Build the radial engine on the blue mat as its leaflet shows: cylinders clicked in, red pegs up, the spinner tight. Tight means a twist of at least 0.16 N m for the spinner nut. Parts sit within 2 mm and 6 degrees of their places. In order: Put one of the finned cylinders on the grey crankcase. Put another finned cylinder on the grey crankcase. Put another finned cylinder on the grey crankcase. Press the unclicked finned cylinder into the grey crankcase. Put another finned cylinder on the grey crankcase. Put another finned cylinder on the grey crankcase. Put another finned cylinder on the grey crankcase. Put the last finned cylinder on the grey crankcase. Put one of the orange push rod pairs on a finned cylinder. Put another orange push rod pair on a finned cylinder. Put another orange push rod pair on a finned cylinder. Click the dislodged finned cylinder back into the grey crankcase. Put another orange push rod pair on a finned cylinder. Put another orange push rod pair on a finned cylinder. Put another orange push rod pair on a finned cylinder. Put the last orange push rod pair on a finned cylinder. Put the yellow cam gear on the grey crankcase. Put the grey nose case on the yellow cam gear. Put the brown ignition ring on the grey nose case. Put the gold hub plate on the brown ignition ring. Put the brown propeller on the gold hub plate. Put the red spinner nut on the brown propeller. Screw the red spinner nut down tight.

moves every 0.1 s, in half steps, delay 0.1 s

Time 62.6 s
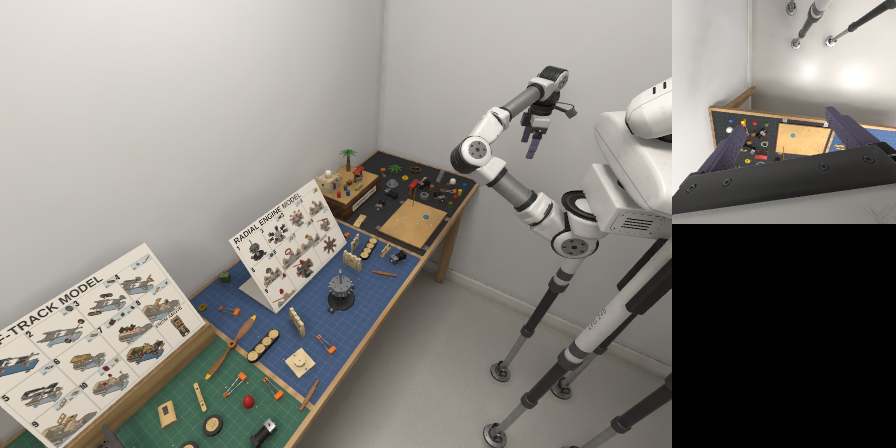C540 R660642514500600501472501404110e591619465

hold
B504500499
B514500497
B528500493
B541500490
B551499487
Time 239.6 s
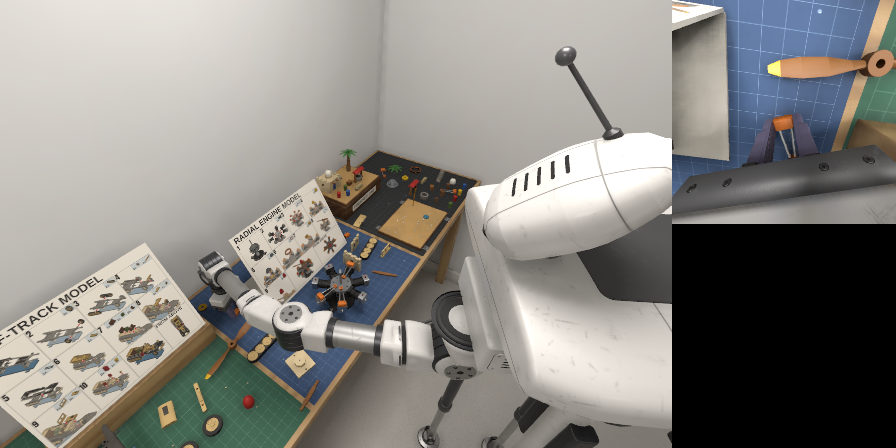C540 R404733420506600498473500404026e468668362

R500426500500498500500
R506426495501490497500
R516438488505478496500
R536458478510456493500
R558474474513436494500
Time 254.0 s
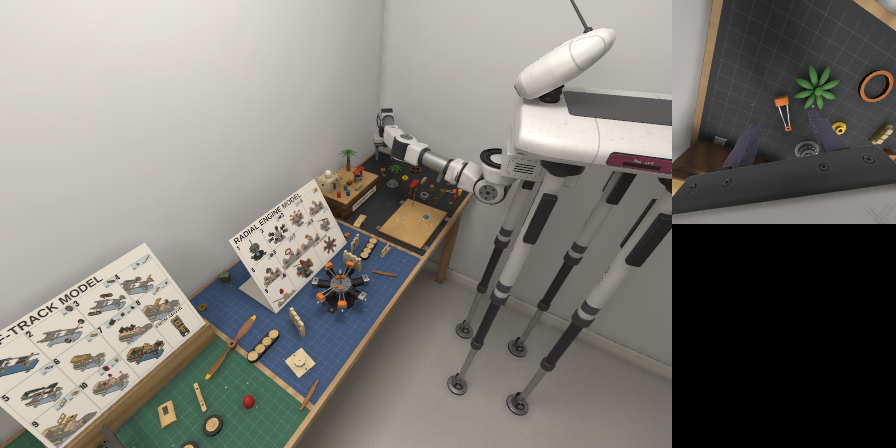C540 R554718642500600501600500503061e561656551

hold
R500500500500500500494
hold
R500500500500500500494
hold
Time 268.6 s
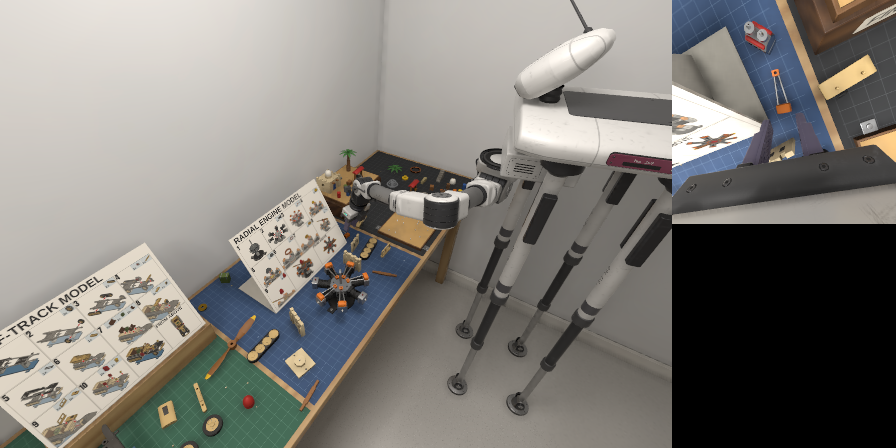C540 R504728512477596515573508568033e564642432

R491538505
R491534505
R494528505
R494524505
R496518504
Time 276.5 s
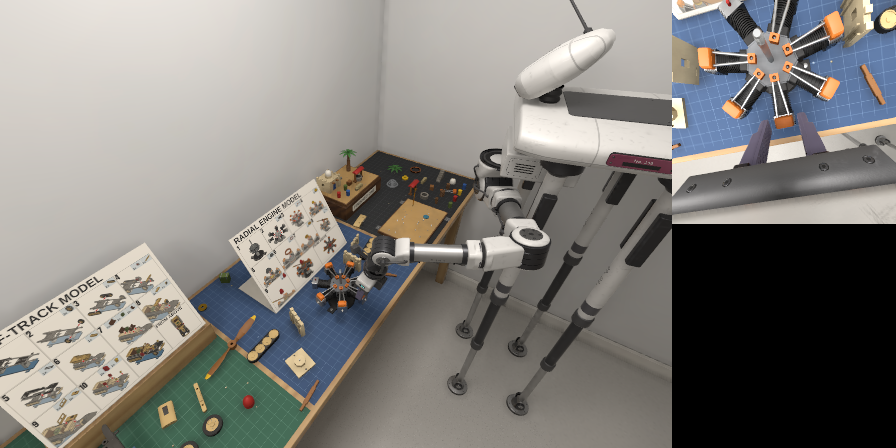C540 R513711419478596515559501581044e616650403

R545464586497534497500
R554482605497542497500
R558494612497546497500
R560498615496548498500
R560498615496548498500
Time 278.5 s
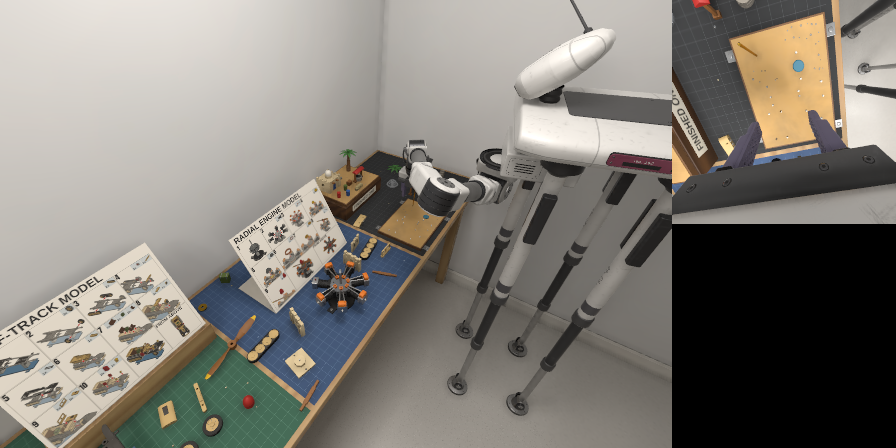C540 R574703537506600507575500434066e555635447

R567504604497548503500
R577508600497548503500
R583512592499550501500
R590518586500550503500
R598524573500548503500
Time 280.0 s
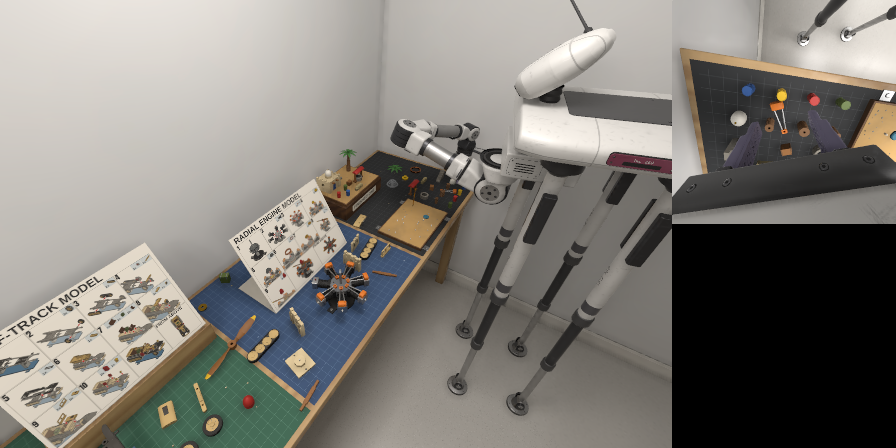C540 R636718586499600498474498403066e560639545

hold
hold
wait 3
R492512512503498500494
R483526523504498499500
R488544519
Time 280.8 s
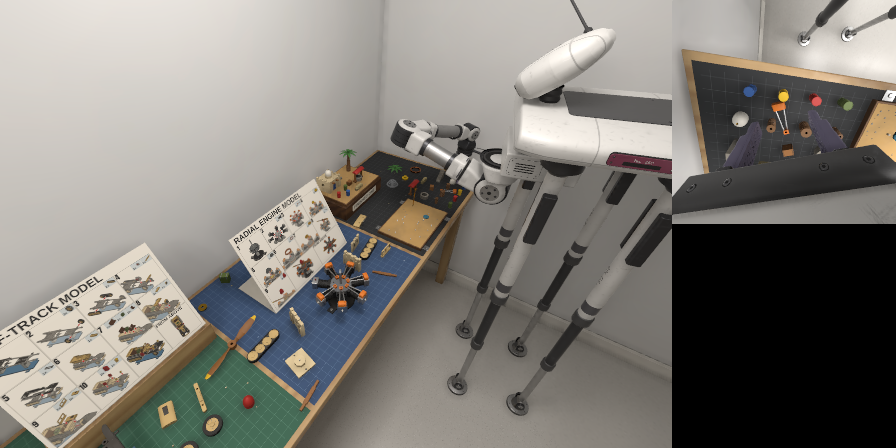C540 R635720588499600500475500403066e559641545

R495554507501498499494
R501538499
R501512499501500501494
R500500500
R500500500500500500494
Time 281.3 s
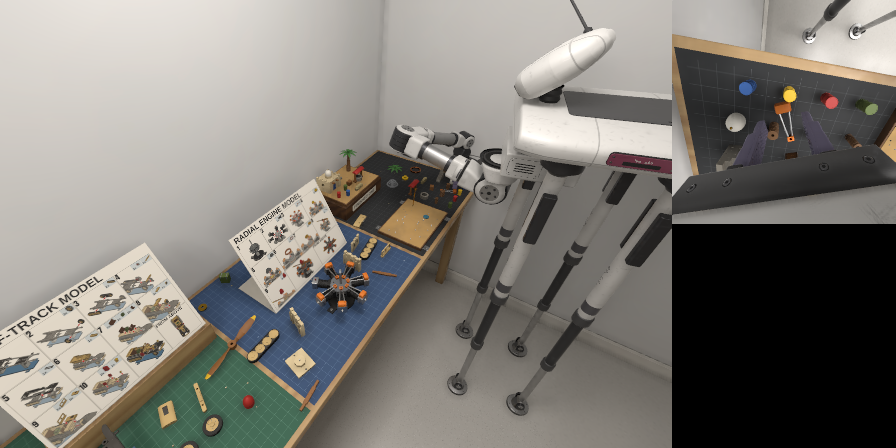C540 R634728589499600501476501403048e559644546

hold
R500500500500500500497
hold
hold
R500502500
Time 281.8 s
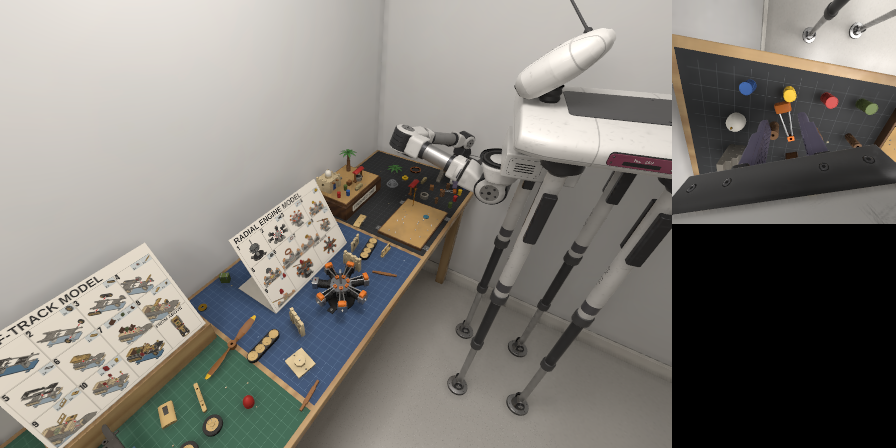C540 R634728589500600501476501403039e559644546

R500506500
R500508500
R500510500
R500510500
R500510500
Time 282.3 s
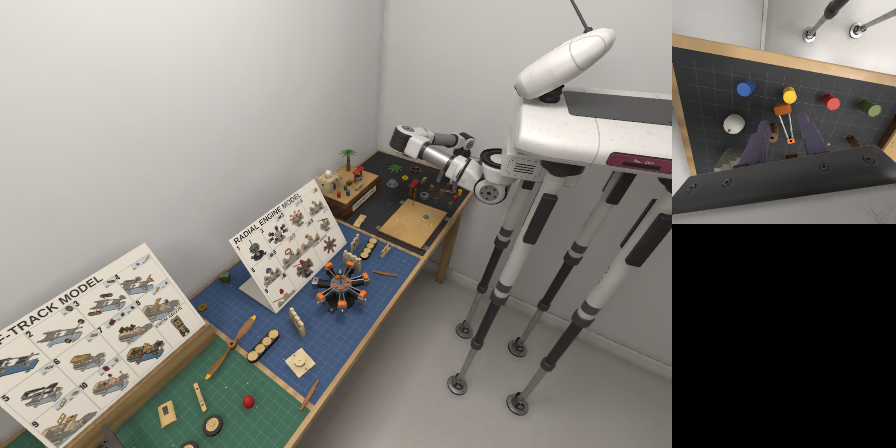C540 R634730589499600501476501403039e559646547

R500510500
R500510500
R500512500
R500512500
R500510500
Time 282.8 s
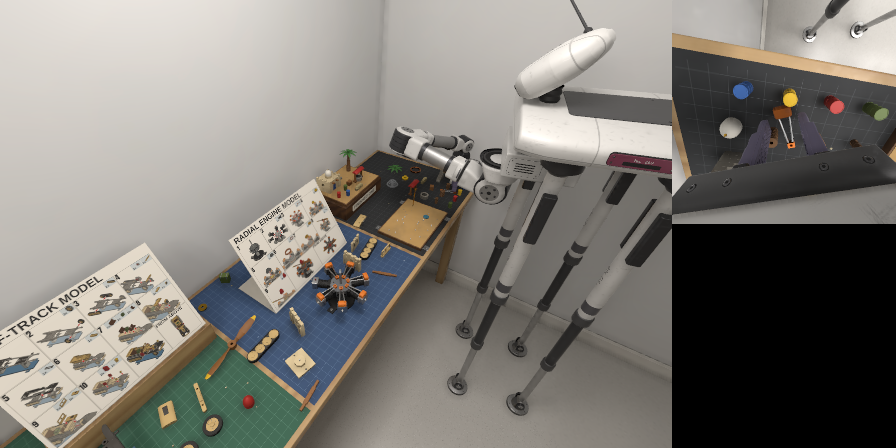C540 R634734589500600501476501403039e559647547

R500510500
R500510500
R500510500
R500510500
R500510500
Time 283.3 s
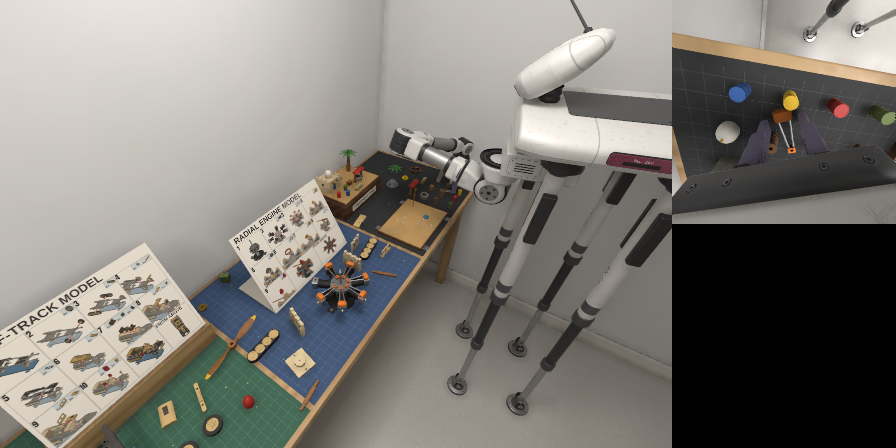C540 R634736589500600501476501403039e559649548

R500510500
R500512500
R500508500
R500504500
hold
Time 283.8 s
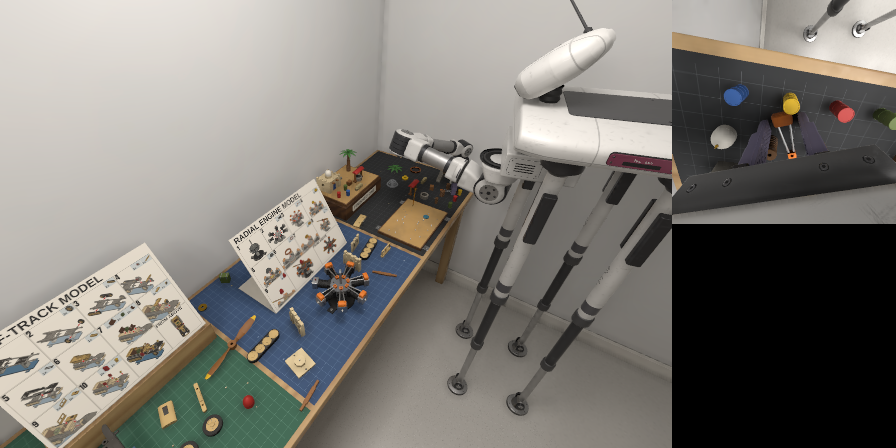C540 R634738589500600501476501403039e559650548

hold
hold
R500500500500500500494
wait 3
R500500500500500500494
hold
R500500500500500500494
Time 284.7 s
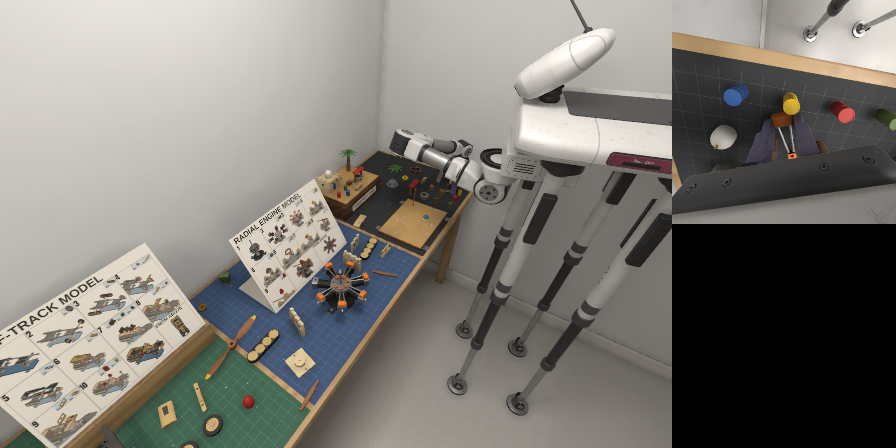C540 R634738589500600501476501403027e559650548

hold
hold
hold
R500490500500500500494
R499470501
R499440501
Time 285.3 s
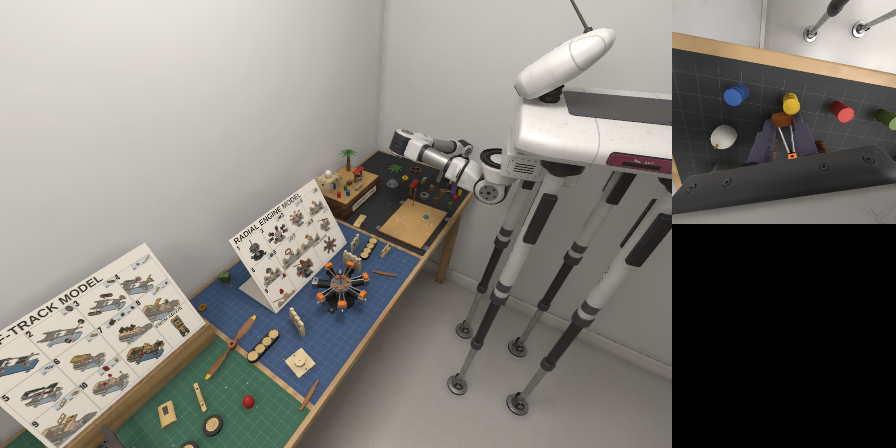C540 R634737589500600501476501403025e559648548

R497408500
R484394488500494500500
R459404467499480501500
R435432445499464501500
R415466429500454500500e441492381
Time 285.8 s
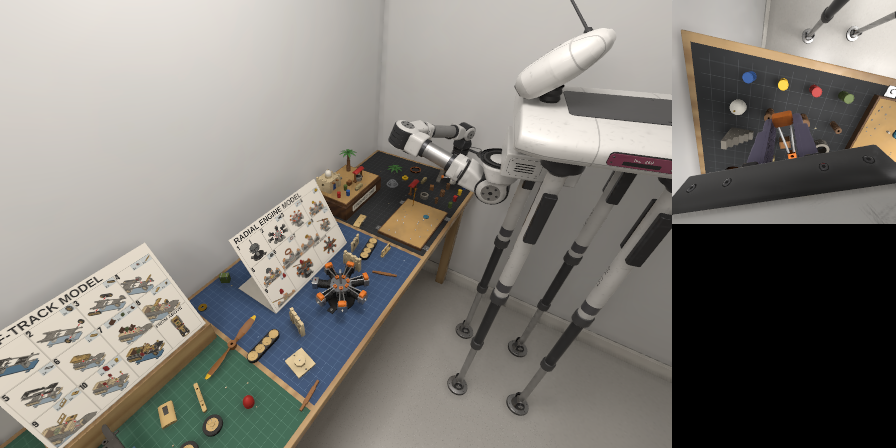C540 R628713585499600501486501401025e553634533

R404490420500448500500e438524368
R402498418499448501500e450520360
R404498420499448501500e470500352
R404498420499448501500
R404498420499448501500
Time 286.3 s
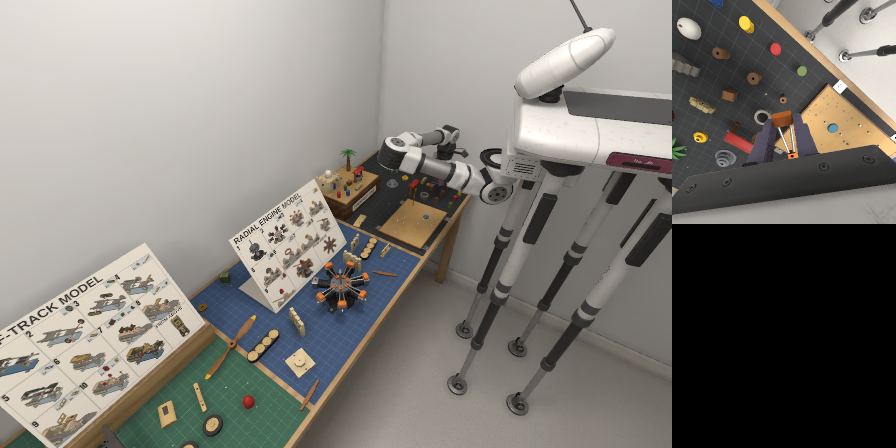C540 R603710563499600500533501406025e542637493

R404498420500448500500
R404498420500448500500
R404498420499448501500
R404498420499448501500
R404498420499448501500
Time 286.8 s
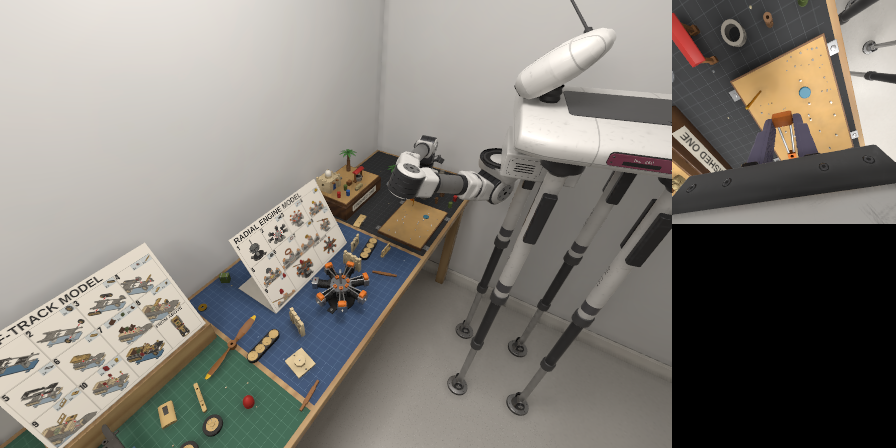C540 R574710539499600500577501436025e551637453

R404498420499448501500
R405498421499450501500
R407498420500450503500
R404498420501448501500
R404498420500448500500
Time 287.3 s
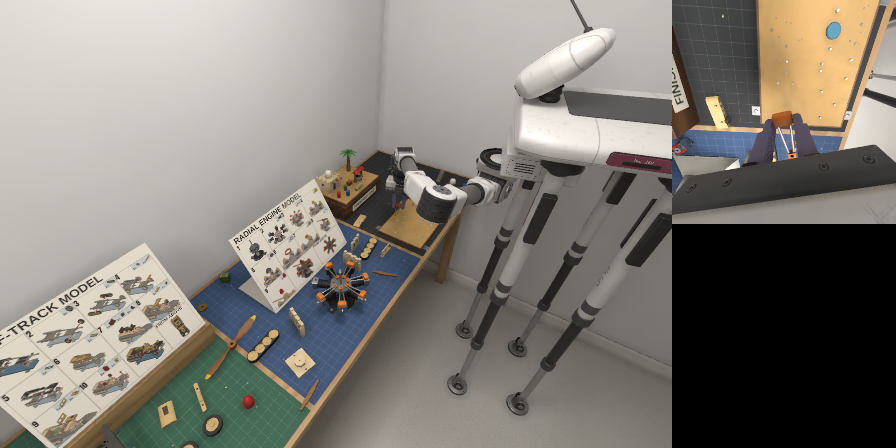C540 R548709517499600500598501480025e568639429

R404498420499448501500
R405498421499448501500
R405498421500448500500
R405498421500450500500
R407498420499450501500
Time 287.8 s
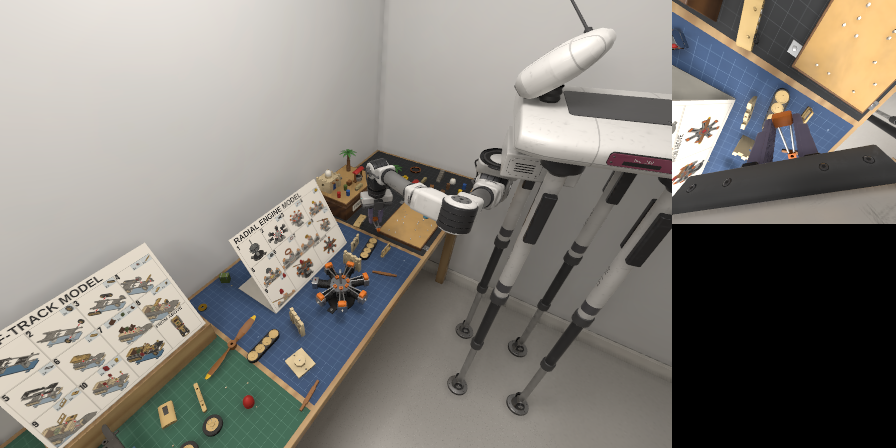C540 R524708497499600499597501524025e575639423

R408498416499448501500
R411498413499448501500
R416500409500448500500
R420500408500448500500
R424500404499448501500
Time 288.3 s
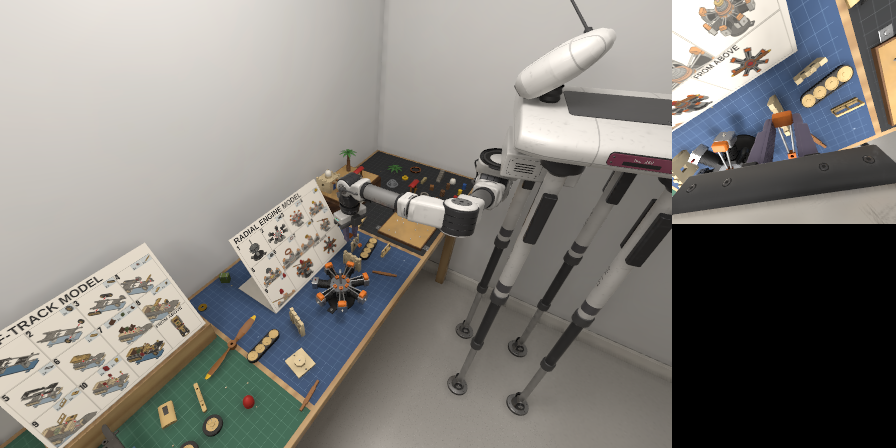C540 R500708472500600499574501567025e575641423

R427498401499448501500
R432500397499448501500
R433500396500450500500
R440506406500454500500
R450516424499460501500
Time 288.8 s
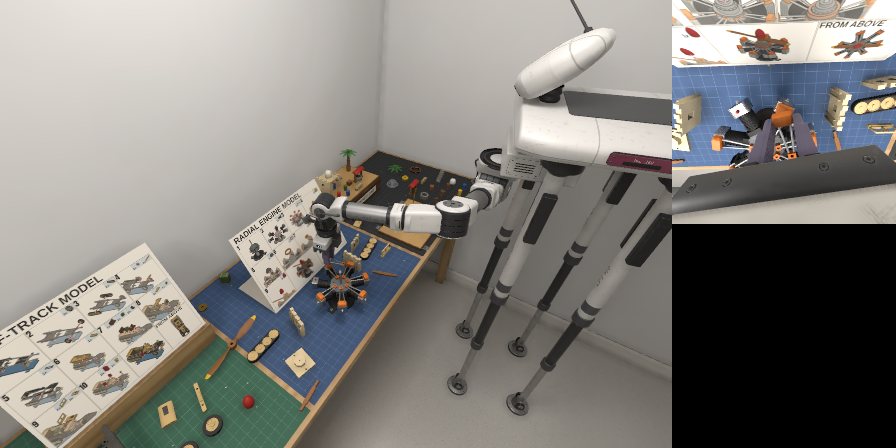C540 R482707444500600500534500594025e569645426

R464524451499474501500
R481528479499490501500
R494524500499498501500
R500512503
hold
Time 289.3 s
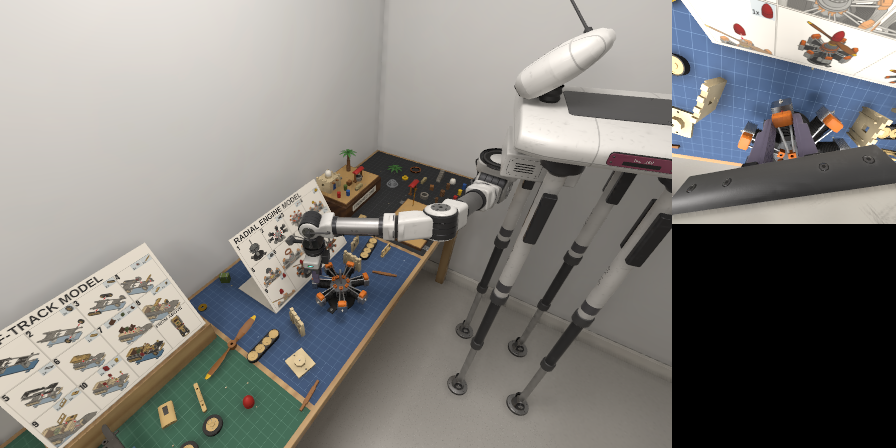C540 R476713435499600499519501598025e566649428

hold
hold
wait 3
R497502500
R497502500501500501500
R499504499
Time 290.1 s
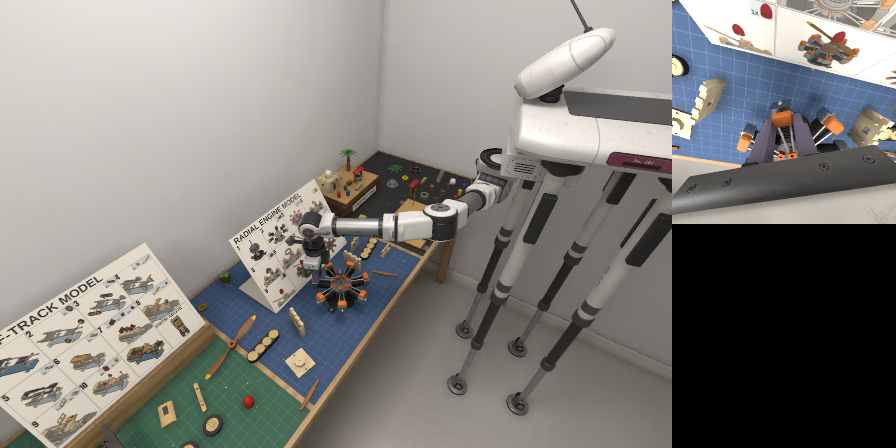C540 R475713435499600499519501598025e566649428

R500504500
hold
R500502500
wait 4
R500502500
R500504500
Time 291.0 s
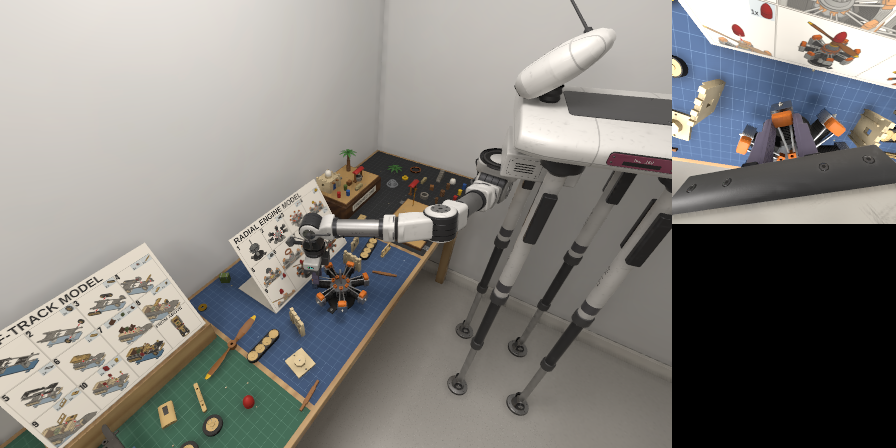C540 R475714435499600499519501598025e566650428

hold
hold
hold
R500502500
R500504500
R500504500
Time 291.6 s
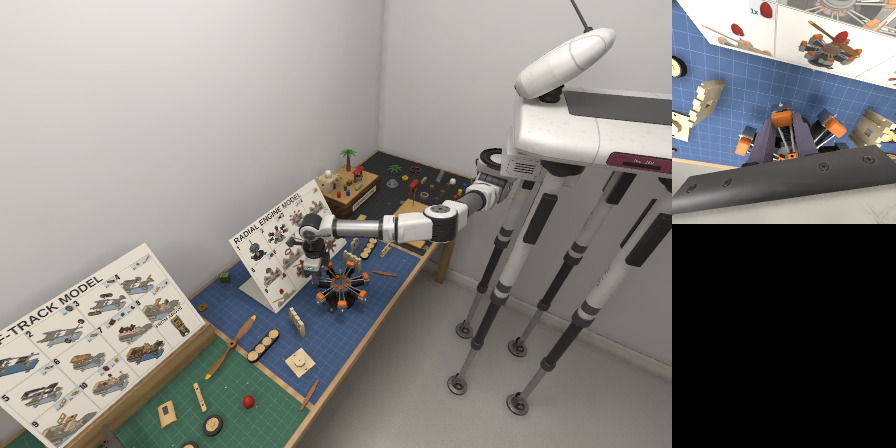C540 R475714435499600499519501598025e566650428

R500504500
hold
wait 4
R500500500500500500512
hold
hold
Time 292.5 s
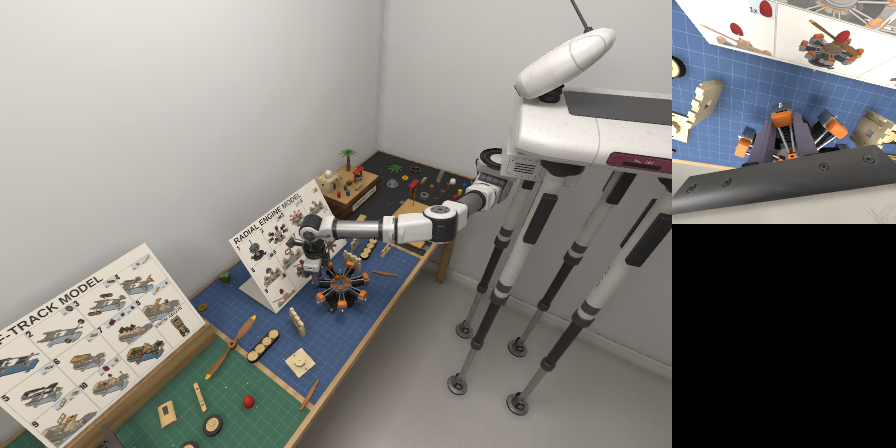C540 R475715435499600499519501598025e566651428

hold
hold
hold
R500490500
R500472500
R510460518500500500507
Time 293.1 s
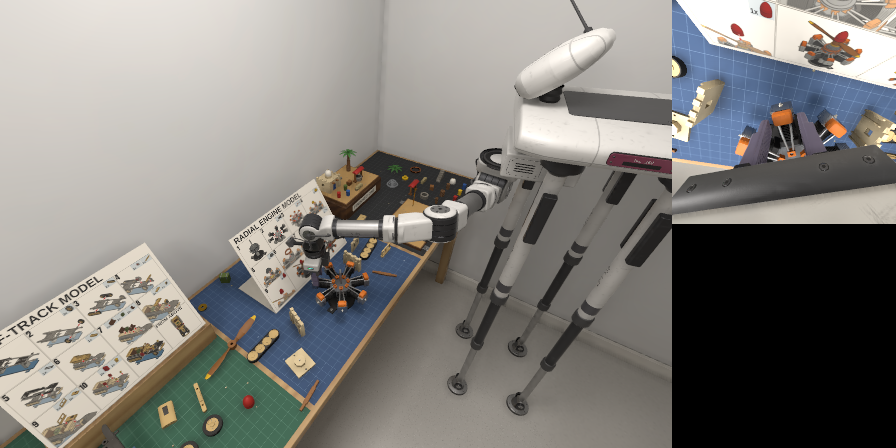C540 R475712435499600499519501598037e566649428

R528458550
R545468580
R556486598
R561502604
R562506608
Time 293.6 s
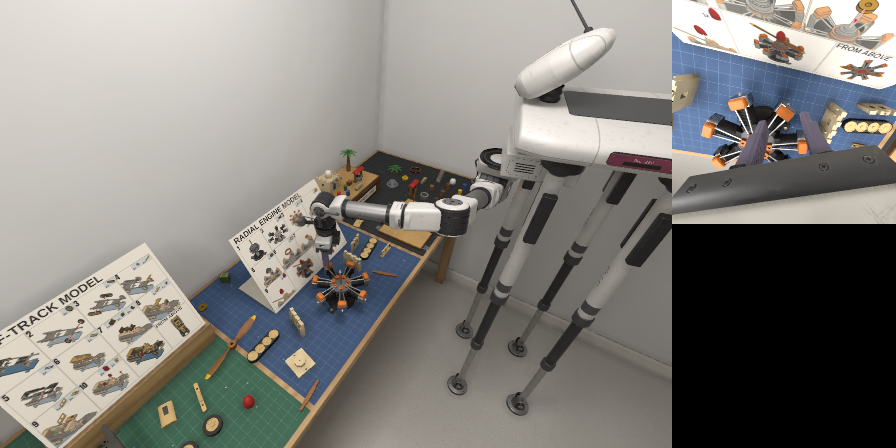C540 R487707456498600499519501598044e572641425

R562504608500500500500
R562504608
R562506608
R562506608e485492516
R562506608500500500500
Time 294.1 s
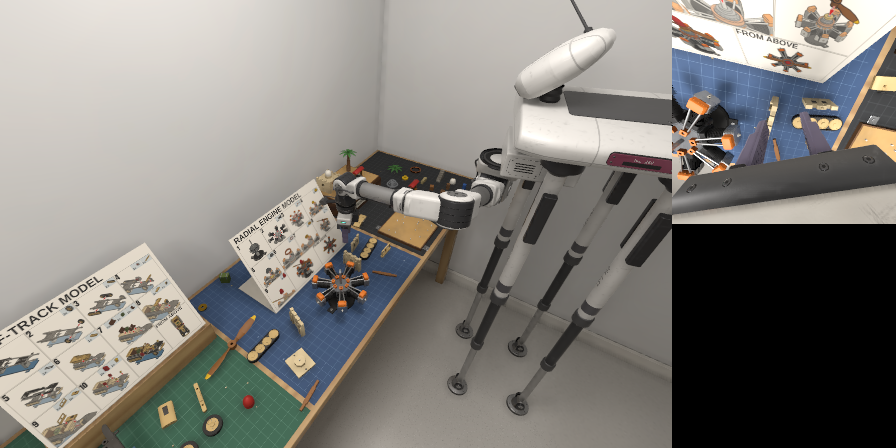C540 R504709486498600499519501598044e572636427

R561506607
R561506607
R562506608
R562506608e455514546
R561506607e451528547
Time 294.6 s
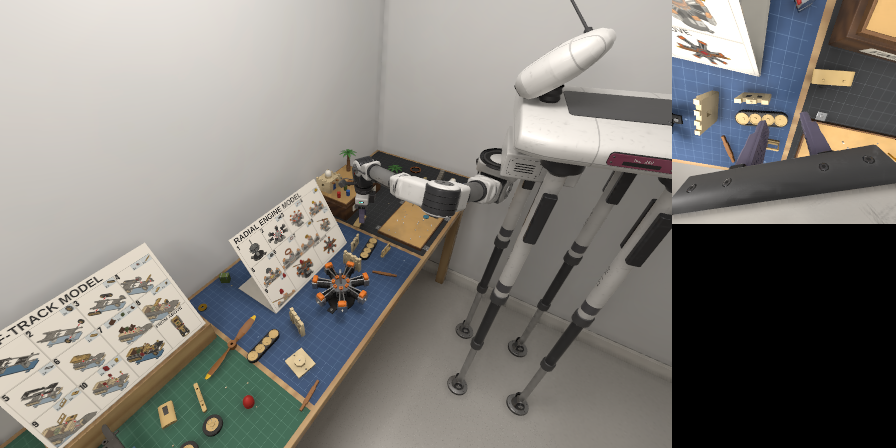C540 R521710515498600499519501598044e563635437

R561506607500500500500e450518558
R562506605
R562506608
R561506607
R561506607
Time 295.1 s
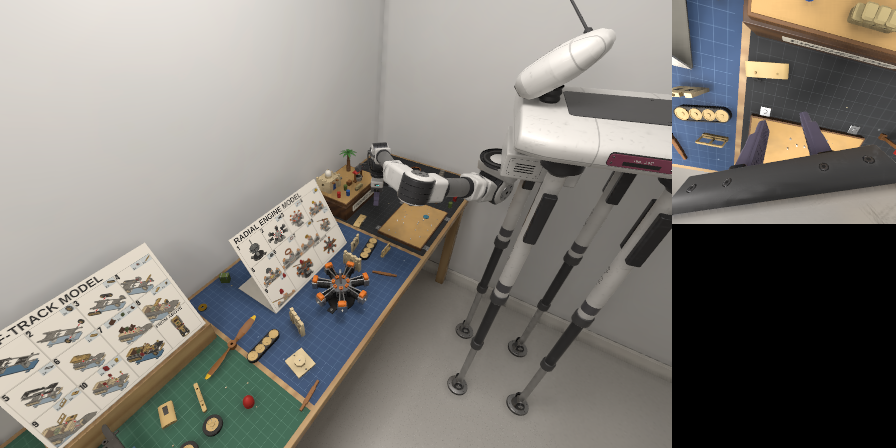C540 R538712545498600499519501598044e550636457

R561506607
R562506608
R564506607500500500500
R562508605
R561508607
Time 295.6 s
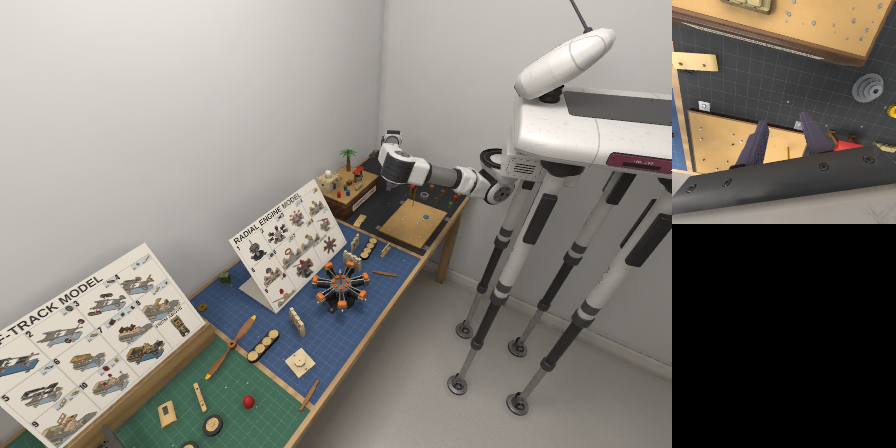C540 R556714577498600499518501598044e543636487

R561506607e498518615
R562506605500500500500
R562508605
R561508607
R557508599
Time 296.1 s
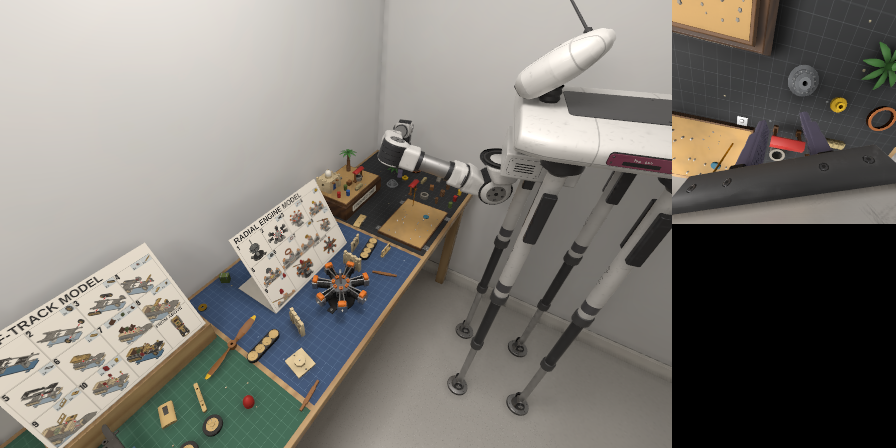C540 R571716603499600499518502598044e546640520

R551506586
R539504567
R524502545
R514502525
R505500509500500500500
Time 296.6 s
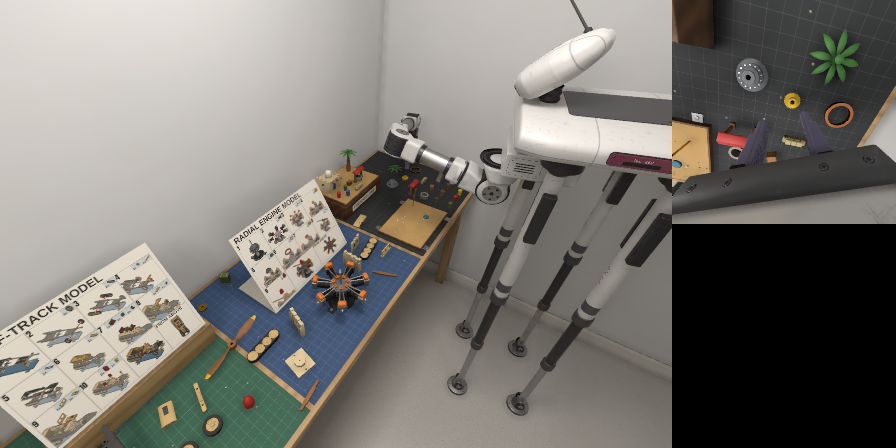C540 R581717619499600499518501598044e552643536

R500500503
hold
hold
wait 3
R500500503501486499494
R500502506503468500500
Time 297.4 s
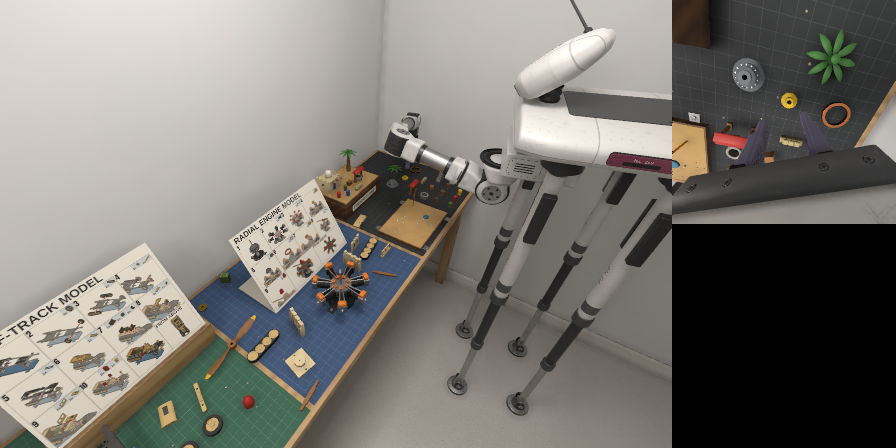C540 R581717620499600499517501598044e553643536

R499510511503454500500
R499524514503452500494
R498550510503468500500
R501568504503488500497
R500564500
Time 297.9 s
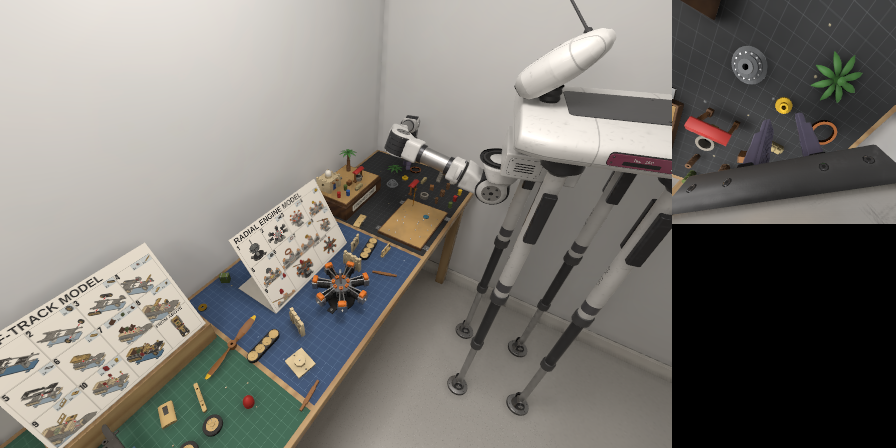C540 R580727623499600502483498599029e553647538

R500548500
R500534500
R500526500
R500516500
hold
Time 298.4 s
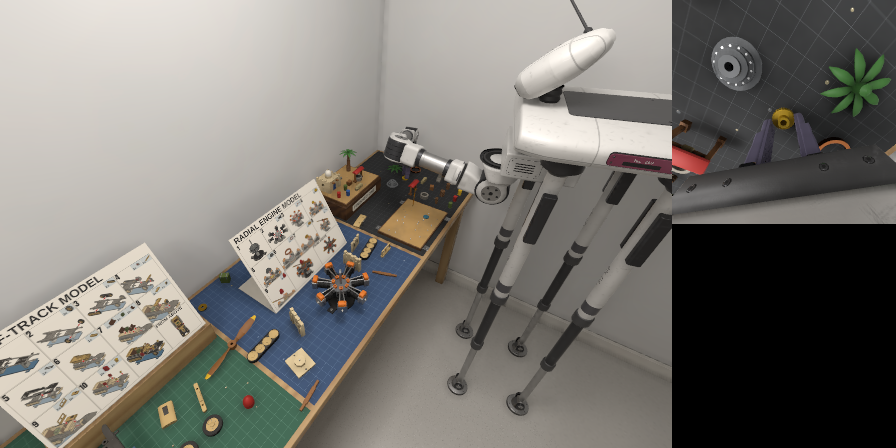C540 R580735622499600502483498599029e553652540

hold
R500498500500500500494
hold
hold
hold
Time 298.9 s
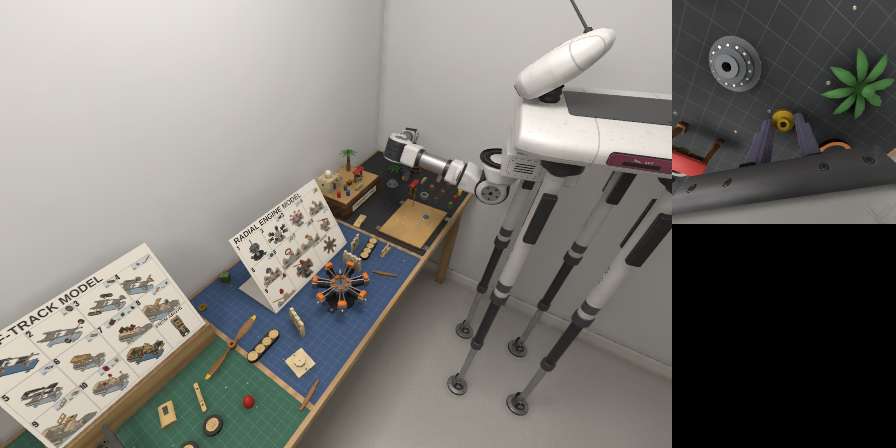C540 R580736622499600502484498599029e553652540

hold
R500500500500500500494
hold
R500500500500500500494
hold
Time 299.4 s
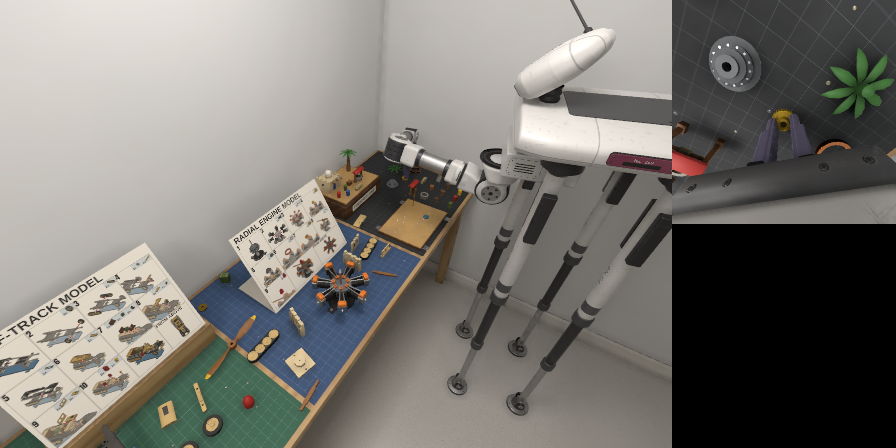C540 R580736622499600502484498599015e553652540

hold
R500498500
R500482500500500500495
R499458501500500500504
R497422500
R496396493
